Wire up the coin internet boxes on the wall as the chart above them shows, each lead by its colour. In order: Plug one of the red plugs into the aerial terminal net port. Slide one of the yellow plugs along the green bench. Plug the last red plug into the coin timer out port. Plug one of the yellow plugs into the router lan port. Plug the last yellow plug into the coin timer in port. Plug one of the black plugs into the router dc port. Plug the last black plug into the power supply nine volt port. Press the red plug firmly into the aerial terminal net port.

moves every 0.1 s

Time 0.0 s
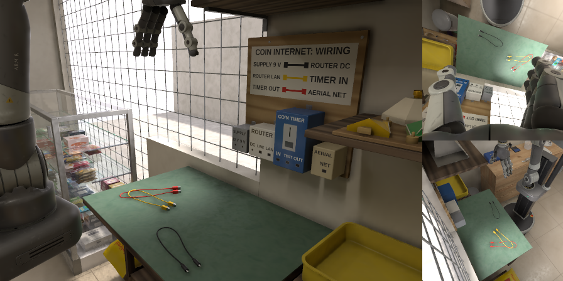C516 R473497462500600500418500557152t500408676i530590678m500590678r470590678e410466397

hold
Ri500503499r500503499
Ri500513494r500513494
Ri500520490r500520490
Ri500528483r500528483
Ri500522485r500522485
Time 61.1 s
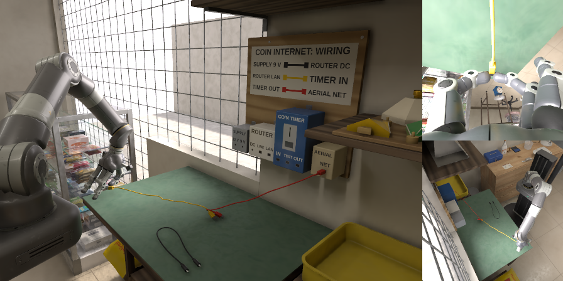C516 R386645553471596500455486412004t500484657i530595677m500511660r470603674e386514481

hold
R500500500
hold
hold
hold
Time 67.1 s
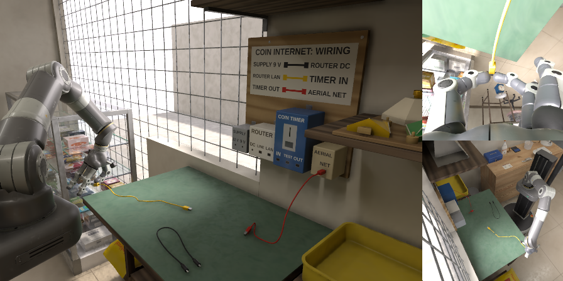C516 R368645563471596501453486413004t500484657i530595677m500511660r470603674e378520483

R538500491500506500500
R539500490500506500500
R539501490499505500500
R535504491499504500500
R529507493m500473480
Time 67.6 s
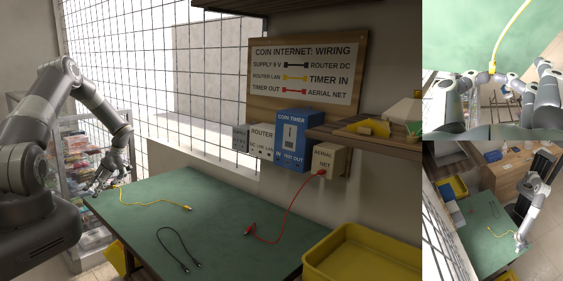C516 R389646558471596503444486418004t500484657i530595677m500511660r470602674e387516483

R522509495500501500500
R515510496
R509509497
R505507498
R504506499
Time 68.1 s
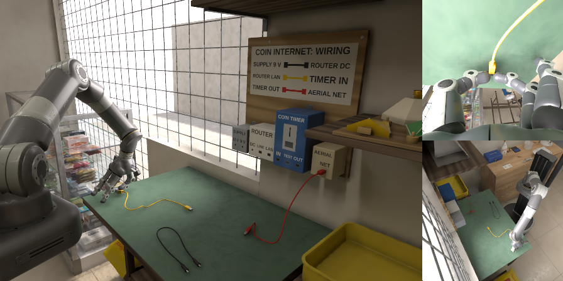C516 R397651556471596503444486419004t500484657i530595677m500511660r470602674e391519484

R504506500
hold
R502504500
hold
hold
R500500500
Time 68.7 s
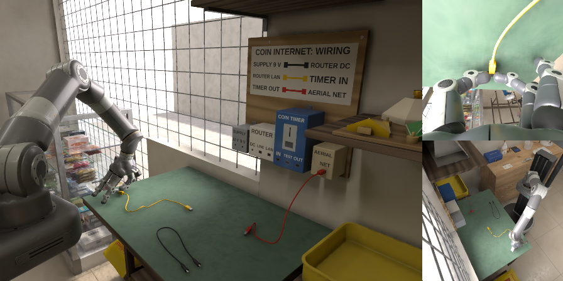C516 R397651556471596503444486418004t500484657i530595677m500512660r470602674e392519485

hold
hold
hold
R500500500
hold
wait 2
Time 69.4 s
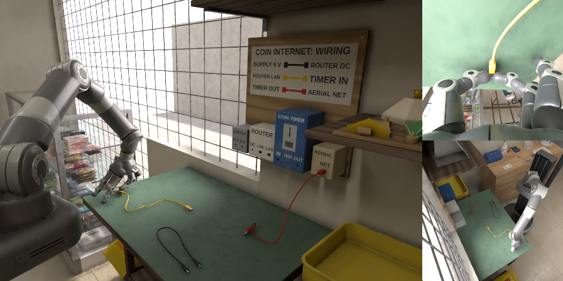C516 R397651556471596503444486419004t500484657i530595677m500511660r470602674e392519484

Rt500512493m500479487r500504498
Rt500504498m500493497r500501499
Rt500499500m500501500r500501500
Rt500498500m500502500r500499501
Rt500496500m500504500r500496503
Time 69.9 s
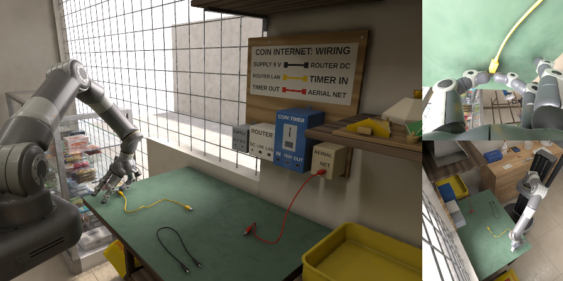C516 R397651556471596503444486419006t500483657i530595677m500512660r470603673e392519484

Rt500495500i500502499m500506500r500498501
Rt500491500i500516492m500511500r500511493
Rt500494500i500522487m500509500r500514491
Ri500520487r500521485
Ri500515489
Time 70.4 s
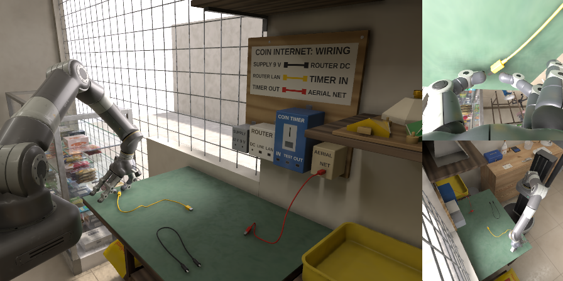C516 R397651556471596503444486419024t500475657i530614666m500523660r470613667e392519484

Ri500510492r500507494
Rr500506494
R500498500t500500501i500503497
R501494500r500504496
R502488499
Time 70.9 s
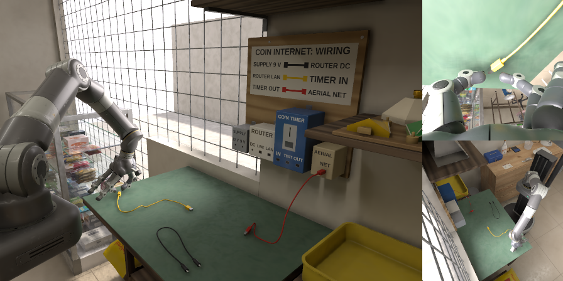C516 R398649556471596503444486419026t500474658i530624658m500524660r470624657e392518484

R501479499
R502471499500501499500r500501500
R506461494500505498500
R512457486499510497500
R521465476499517495500
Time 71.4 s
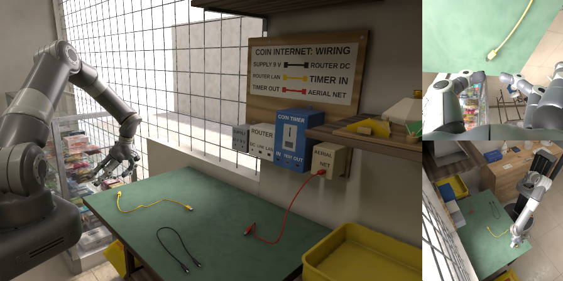C516 R401632553474596506437488424026t500474658i530624657m500524660r470625656e389505476

R529478468500524493500
R531489466501527493500
R530495467501527493500
R528498469501527493500
R526498471502527494500
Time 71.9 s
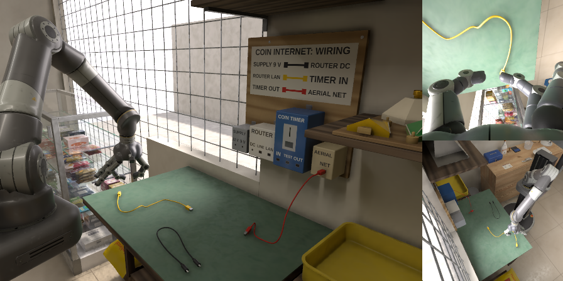C516 R419626534494598518405500469026t500474658i530624657m500524660r470625657e384491462

R525498472503527495500
R525499472504527495500
R524499474505527496500
R523499474505528497500
R522498475506527498500
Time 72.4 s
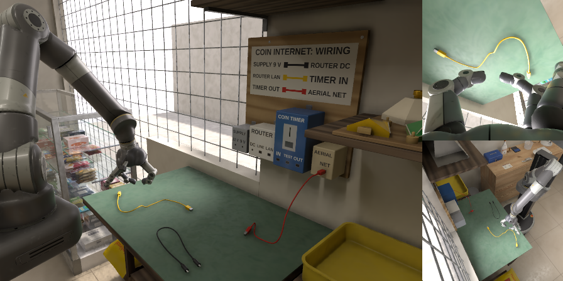C516 R433625519512596525403506522026t500474658i530624657m500524660r470625657e380485454

R522499476506527498500
R522499476507527499500
R522499476507527500500
R522499476507527501500
R521499477508526502500
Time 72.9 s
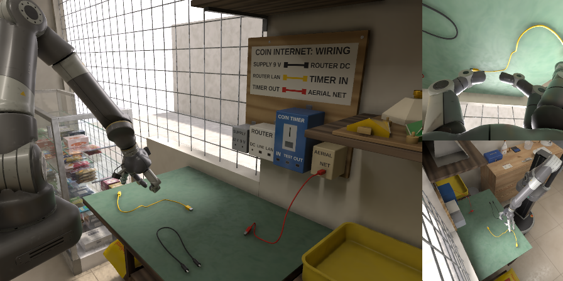C516 R445624506526592529427499569026t500474658i530624657m500524660r470625657e382481449

R522499477508526502500e522490488
R521499478507525503500e523491488
R517499482506521503500e522492489
R514499485505517503500e518494490
R512500486504516503500e504499498
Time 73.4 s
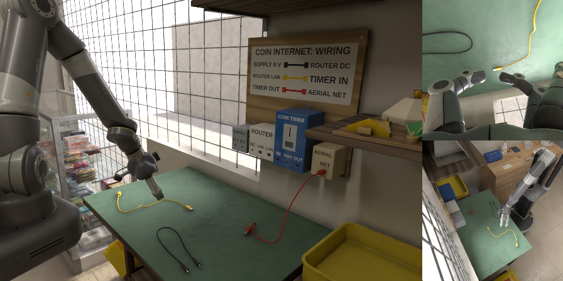C516 R456623496532590528462485591026t500474658i530624657m500524660r470625657e394477442

R515500483505519503500e495502503
R519499481507523504500e499500502
R522498478508525505500e511497496
R522498477507526506500e521494489
R518499481506522505500e524494486
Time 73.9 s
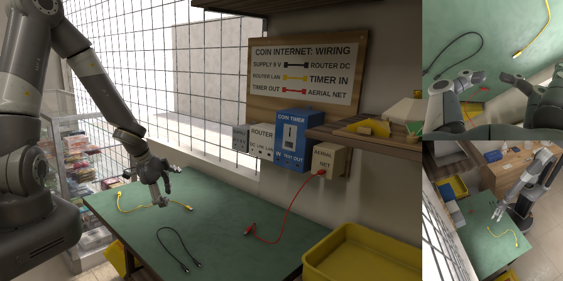C516 R467622485536590524508471595026t500474658i530624657m500524660r470625657e398476441

R514499487504516504500e525495485
R512499487503515504500e525495484
R512498488503513503500e520496485
R511499488503513504500e519497486
R512499488503515504500e520498486
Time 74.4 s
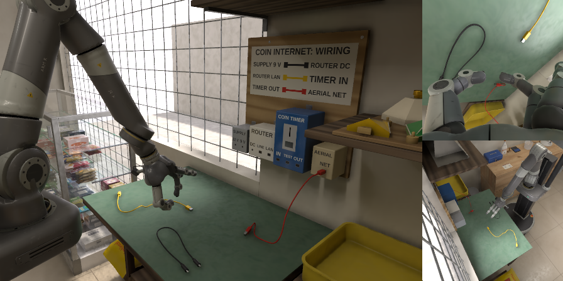C516 R473622478535591520535467588026t500474658i530624657m500524660r470625657e410473433

R514499486503517505500e519498487
R516499484503519505500e517499488
R518499482504522506500e517500488
R521499479503525507500
R523498477502526507500
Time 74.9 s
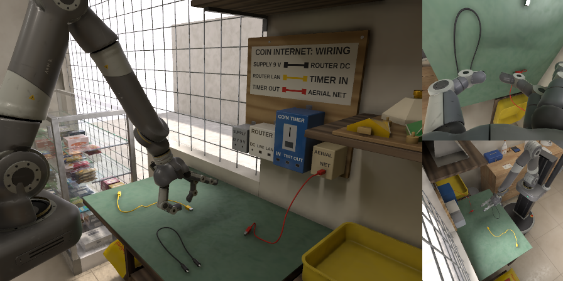C516 R484621468532594511572469562026t500474658i530624657m500524660r470625657e420473426

R524498477502527507500
R524498477501527507500
R525499477500527507500
R526500478499527506500
R528503480498527506500
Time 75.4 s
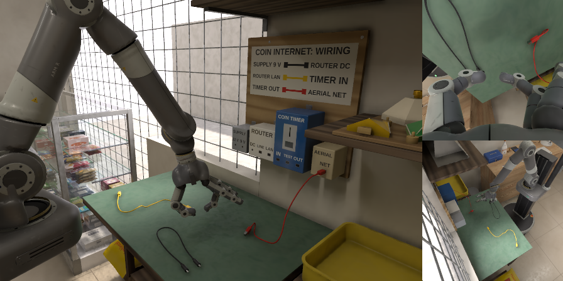C516 R497621455521598497597480516026t500474658i530624657m500524660r470625657e429475424

R530508487497527505500
R532515495496527505500
R531521506495526504500
R530525515494527503500
R530525522493527503500
